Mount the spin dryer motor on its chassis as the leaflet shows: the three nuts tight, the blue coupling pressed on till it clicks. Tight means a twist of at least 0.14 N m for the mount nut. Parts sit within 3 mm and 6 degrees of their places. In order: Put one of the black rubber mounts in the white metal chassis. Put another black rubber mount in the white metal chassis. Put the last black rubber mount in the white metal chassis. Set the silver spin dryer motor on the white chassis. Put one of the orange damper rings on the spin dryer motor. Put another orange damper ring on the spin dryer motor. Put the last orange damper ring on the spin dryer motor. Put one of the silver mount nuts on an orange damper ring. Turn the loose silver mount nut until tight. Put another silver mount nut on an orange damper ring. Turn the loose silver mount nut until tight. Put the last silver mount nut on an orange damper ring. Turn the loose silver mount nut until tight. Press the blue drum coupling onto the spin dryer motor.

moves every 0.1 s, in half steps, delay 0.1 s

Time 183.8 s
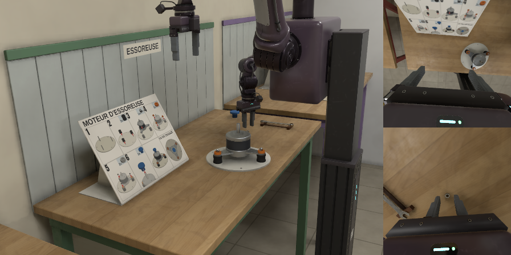C517 R563642708500600500418500443033e623534729 L494538578500600500552500585110e545471520

R500524500500476502500
R500518500
R500510498500498500500
hold
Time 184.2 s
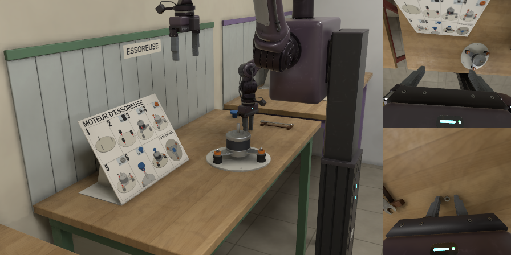C517 R562647709500600500432500427033e621536729 L494538578500600500552500585110e545471520

hold
hold
R502498498500500500466
hold
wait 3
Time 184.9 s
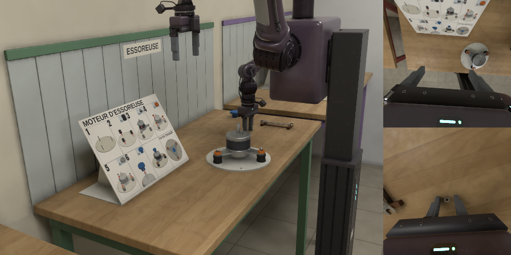C517 R562648709500600500432500426029e621537729 L494538578500600500552500585110e545471519

hold
hold
hold
R499496494502496500500
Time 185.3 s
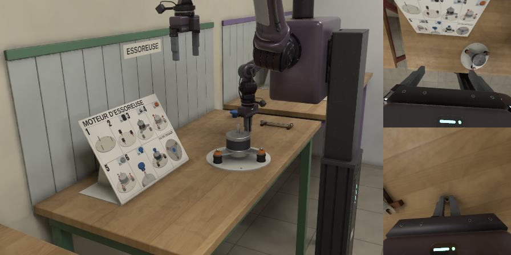C517 R562648709500600500432500426012e621537729 L494538578500600500552500585110e545471520

R497490486502486500500
R493480471500470500500
R487470452500454500500
R480462438500440500500
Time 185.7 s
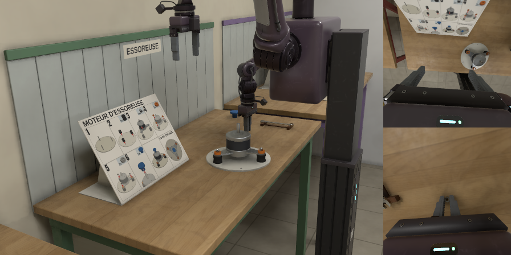C517 R561645704500600500445500416012e619536729 L494538578500600500552500585110e545471520

R475454427500428500500e446478496
R474450421500420500500e440474494
R474452419500418500500e433474489
R477458417500420500500e423474482
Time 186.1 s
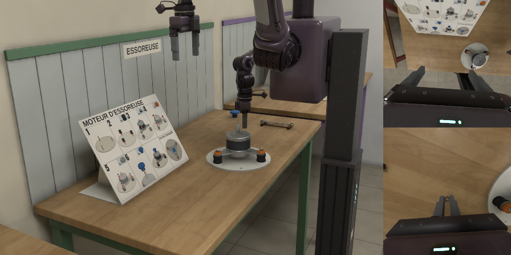C517 R555635688500600500499500400012e609532728 L494538578500600500552500585110e545471519

R477462415500420500500
R475468413498420500500
R473476411500418500500
R473482411500420500500
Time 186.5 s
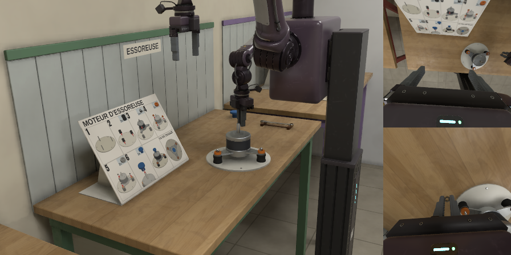C517 R549627669500600500558500419012e592526723 L494538578500600500552500585110e545471519

R475486417500426500500
R479492429498438500500e436486455
R485498448498454500500
R491502469500472500500
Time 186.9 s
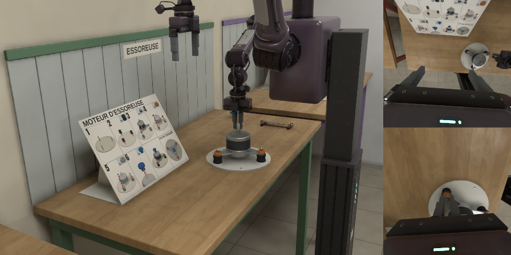C517 R544625652500600500591500459012e574524713 L493538577500600500552500585110e545471519

R497506486500488500500
R502506496
hold
R502500500500500502500
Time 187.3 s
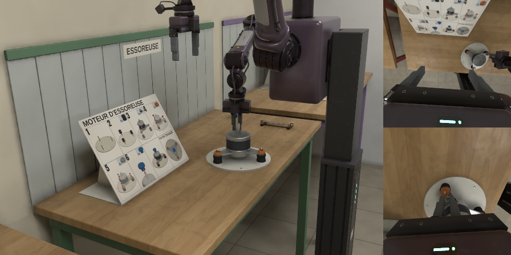C517 R543626649500600500595500468012e569524709 L493538578500600500552500585110e545471519

R502500500
hold
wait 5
R502500502
R500504504
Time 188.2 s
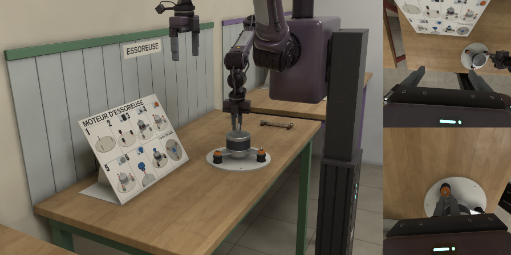C517 R542626649500600500595500468012e570524709 L493538577500600500552500585110e545471519

R498508504
R497512506
R500516504
R502518502
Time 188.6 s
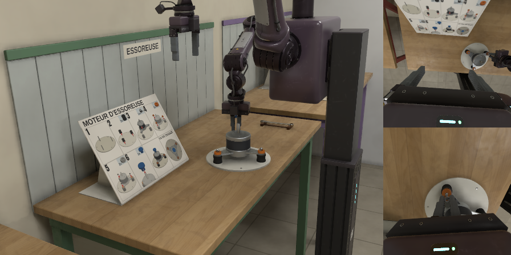C517 R542629650500600500595500468012e569525709 L493538577500600500552500585110e545471519

R502518502
R502516500
R502512500
R502510500
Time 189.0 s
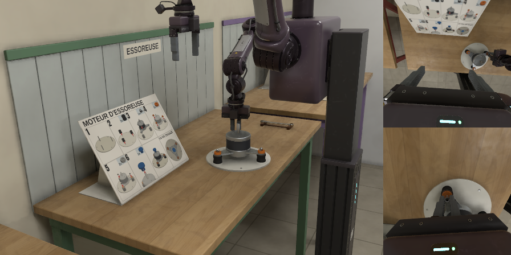C517 R541633650500600500595500468012e569527709 L493538577500600500552500585110e545471519

R502506500
R502504500
hold
hold
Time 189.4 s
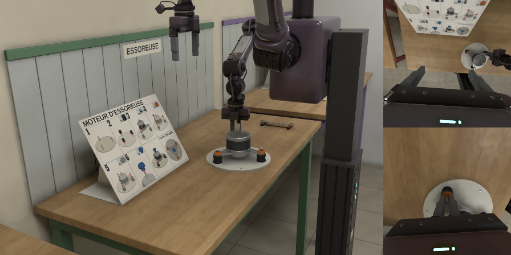C517 R541634651500600500595500468012e568528709 L494538577500600500552500585110e545471519

hold
R502502500500530500500
R502502500500564500500
R502502500498588500500
R504502500498602500500
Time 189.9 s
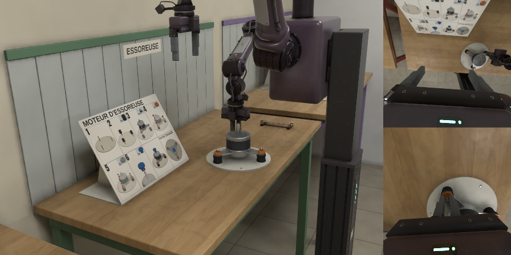C517 R541634651500600500585500447012e569530709 L493538577500600500552500585110e545471519

R504502500500608500500
R504502500500610500500e506520505
R502502500500610500500
R502502498500610500500e502518500
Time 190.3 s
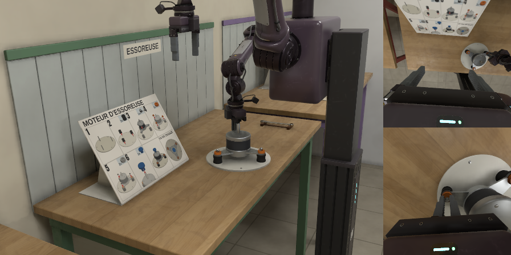C517 R541634651500600500521500402012e571535711 L493538578500600500552500585110e545471519

R502502498500610500500e498500500
R504502498500610500500
R504502498500610500500e500504500
R504502498498610500500e500496500
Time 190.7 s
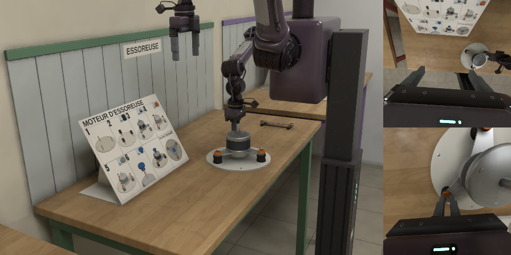C517 R541634651500600500442500419012e571537711 L494538578500600500552500585110e545471519

R504502498500610500500
R502502498500610500500e500504502
R502502498498610500500e500494502
R502502498498610500500
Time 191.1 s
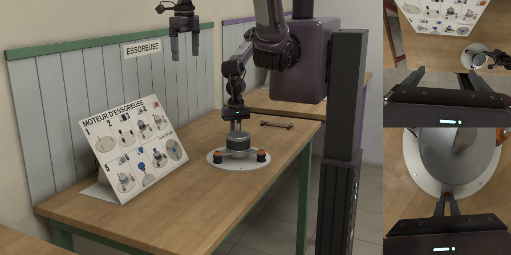C517 R541634651500600500401500489012e571537711 L494538578500600500552500585110e545471520

R502502498498610500500e500498500
R502502498498610500500
R502502498500610500500e500506500
R502502498500608500500e496496498
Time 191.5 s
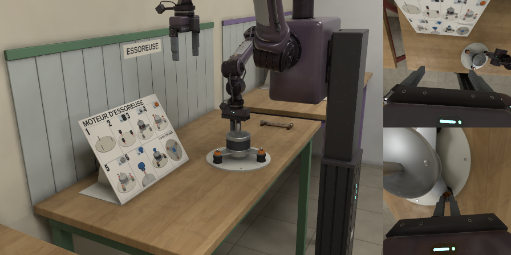C517 R541634651500600500425500566012e571537711 L494538578500600500552500585110e545471520

R502502498500594500500e498498500
R502502498500574500514
R502502500498544500509
hold
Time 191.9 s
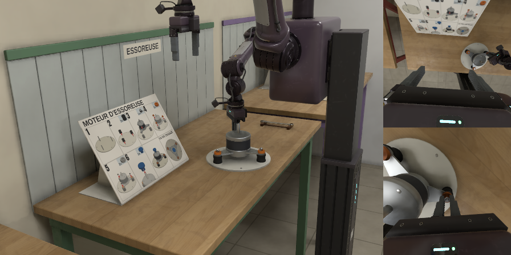C517 R541634651500600501485499599012e571538711 L494538578500600500552500585110e545471519

hold
hold
hold
R504498498500494500500
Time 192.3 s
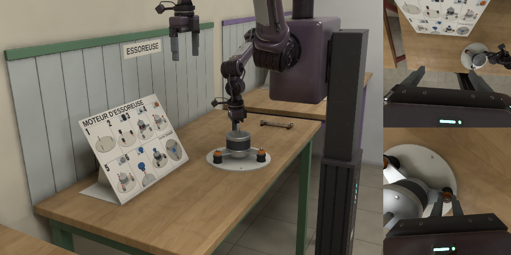C517 R541634651500600500491500600021e572538712 L493538577500600500552500585110e545471519

R504498498500464500500
R502498500500430502500e494478495
R502500500500408502500
R502498500500398500500
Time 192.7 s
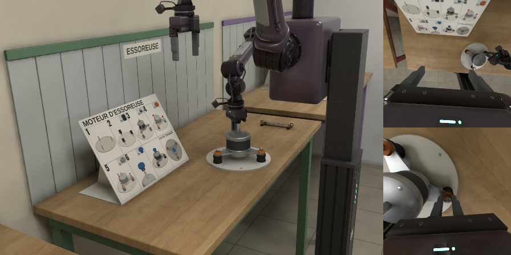C517 R541634650500600500464500593021e571536711 L494538577500600500552500585110e545471519

R502498500500392500500
R502498500500392500500e489472489
R504500500500392500500
R502498502500392502500
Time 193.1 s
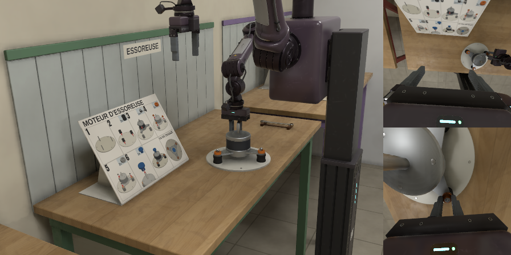C517 R541634650500600500408501539021e569531709 L493538578500600500552500585110e545471520

R502498500500392502500e491472489
R502498500500392500500
R502500500500390500500
R502500500500390502500e492472485
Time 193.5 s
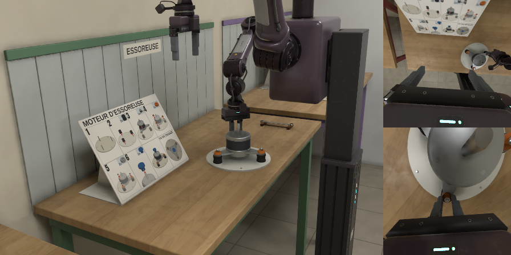C517 R541634650500600500409500458021e567525707 L494538578500600500552500585110e545471519

R502498500500392502500
R504498500500392500500
R504498500500392500500
R502498500500392500500e490470479
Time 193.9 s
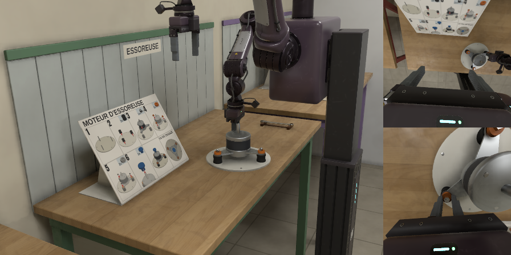C517 R541634650500600500471500404021e565519704 L493538577500600500552500585110e545471519

R502498500500392500500e495486489
R502498500500392500500
R504500500500392500500e502504504
R502500502500390502500
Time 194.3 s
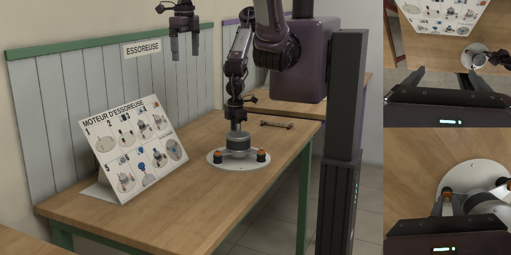C517 R541634650500600500551500414021e564515701 L493538577500600500552500585110e545471519

R502500502498390500500e504504504
R502498500500392500500
R504498500500392500500e502504504
R502498500500394500500
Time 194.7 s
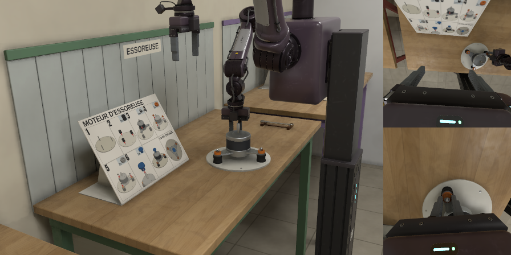C517 R541634651500600500598500480021e564515701 L493538578500600500552500585110e545471520

R502500500500402500500
R502498500500416500500
R504498500500452500500
R502500500500484500500
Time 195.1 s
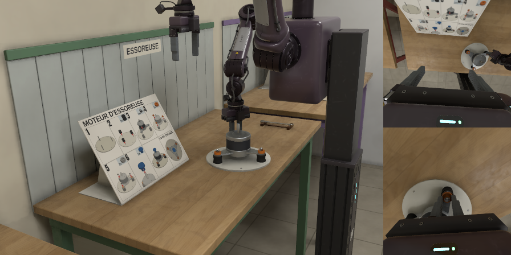C517 R541634650500600500586500551021e563512699 L493538577500600500552500585110e545471519

hold
R504498502500500500479
R504498500
hold
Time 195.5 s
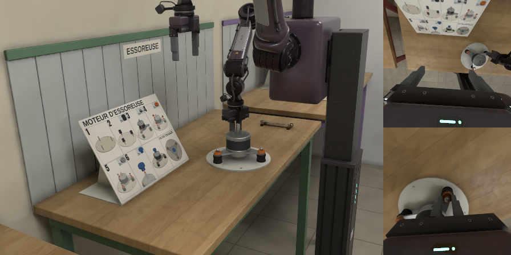C517 R541634650500600500582500557021e563512699 L493538577500600500552500585110e545471519

R502500500
hold
hold
R502500500500506502500
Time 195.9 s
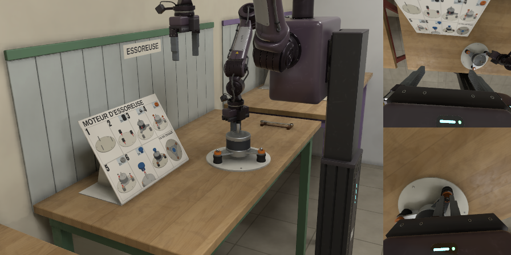C517 R541634650500600500582500557012e563512699 L494538577500600500552500585110e545471519

R502500500500536502500
R502500500500570500500
R502500500500592500500
R502500500500604500500
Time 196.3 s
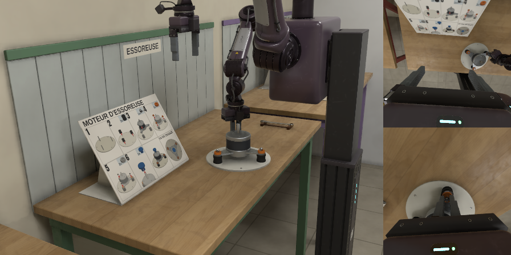C517 R541634650500600500597500524012e564514700 L493538577500600500552500585110e545471519

R502500500500608500500
R504500500500608502500
R504500500500608502500
R504500500500608500500e508524515
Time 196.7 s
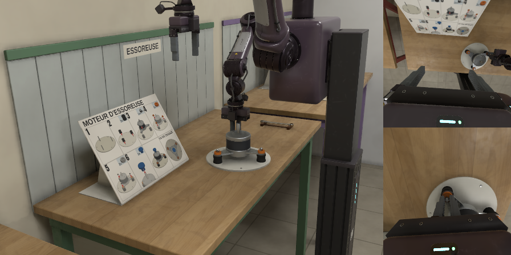C517 R541634650500600500583500445012e566521705 L493538577500600500552500585110e545471519

R504500500500608500500
R504500500500608500500
R504500500498610500500
R504500500498608500500e509526509
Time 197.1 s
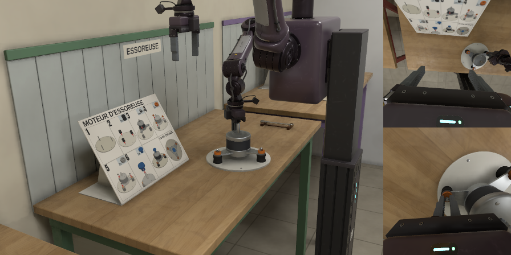C517 R541634651500600500515500401012e568527708 L493538577500600500552500585110e545471519

R504500498500608500500
R504500498500608500500
R504500498498608500500
R504500498498610500500e509520509
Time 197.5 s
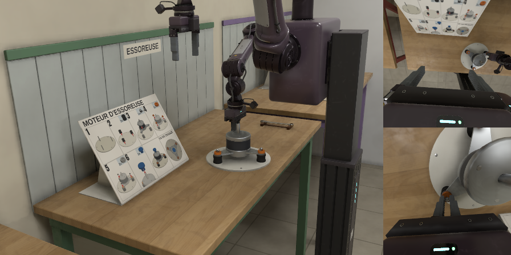C517 R541634651500600500437500422012e570533710 L493538578500600500552500585110e546471520

R504500498498610500500
R504500498500608500500e506518505
R504500498500608500500e498496500
R502500498498608500500
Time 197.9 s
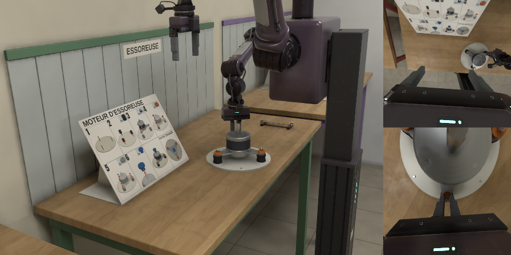C517 R541634651500600500400500495012e572538711 L493538578500600500552500585110e545471519

R502500498498608500500e502500502
R502500498500608500500e496496498
R502500498500608500500
R502500498500608500500e500506500
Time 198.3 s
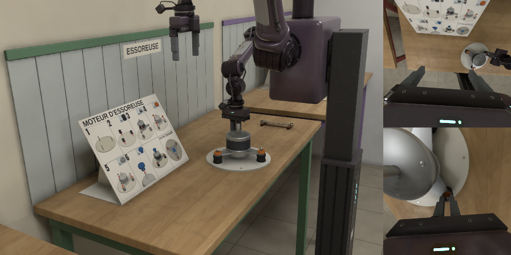C517 R542634651500600500429500570012e571537711 L494538578500600500552500585110e545471519

R502500498500600500500e496494498
R502500498500584500500
R502500498500548502500
R502500498500516502500
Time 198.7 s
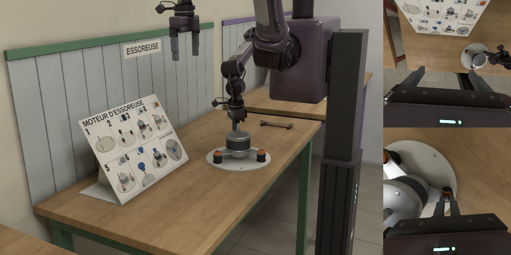C517 R542634651500600500489500599012e571538711 L494538578500600500552500585110e545471519

hold
hold
R500500500498498500515
R500500500498498500509
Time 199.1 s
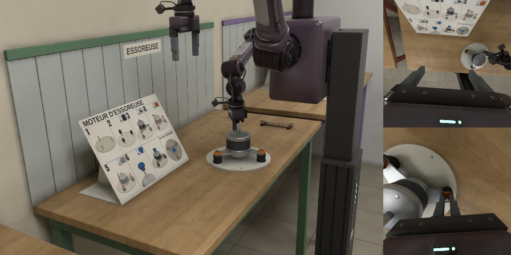C517 R542634651500600500492500600012e571538711 L494538578500600500552500585110e545471519

hold
hold
hold
hold
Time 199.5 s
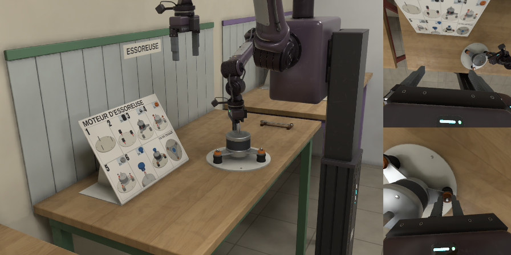C517 R541634651500600500491500600021e572538712 L494538578500600500552500585110e545471519

R504498498500494500500
R504498498500464500500e494484497
R504498500500432500500
R502498500500408500500
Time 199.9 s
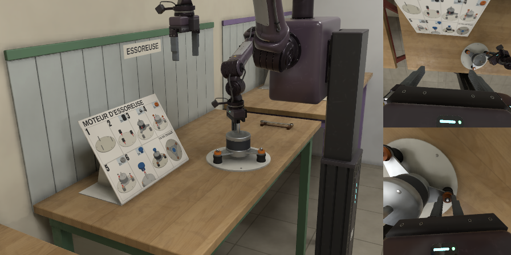C517 R541634650500600500472500596021e571537711 L494538577500600500552500585110e545471519

R502498500500396502500
R502500502500392502500e491474491
R502500500500392500500
R502498500500392500500
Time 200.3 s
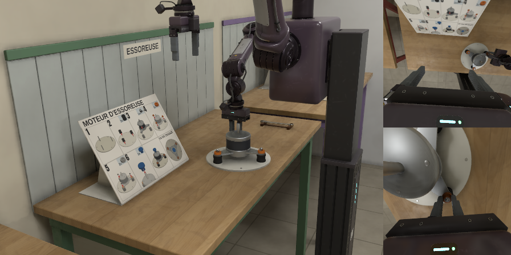C517 R541634651500600500412500548021e570532710 L493538578500600500552500585110e545471519

R502498500500392500500e489472487
R504498500500392502500
R502498500500390502500
R502500500500390500500e490474485
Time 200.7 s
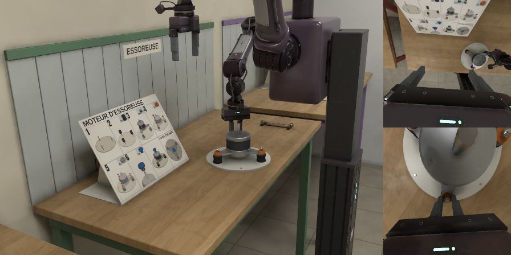C517 R541634650500600500405500468021e568526708 L493538577500600500552500585110e545471519

R504500500500392500500
R502498500500392502500
R502498500500392500500e490470481
R504498502500392500500
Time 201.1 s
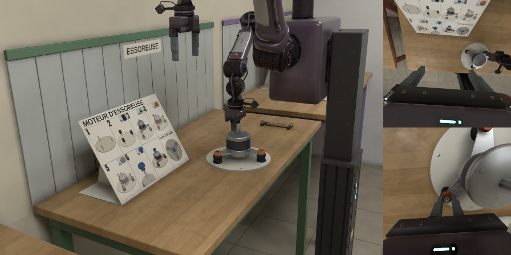C517 R541634650500600500461500408021e566521705 L493538577500600500552500585110e545471519

R502498500500392502500
R502500500500392500500e498494498
R502500500500392500500
R502500500500392500500e500502502
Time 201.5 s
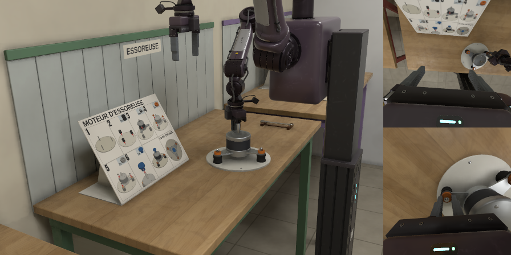C517 R541634650500600500541500409021e564516702 L493538577500600500552500585110e545471519

R504498500500390500500e500502500
R504498502500390500500e503506506
R502498500500392500500
R502500500500392500500e498502498
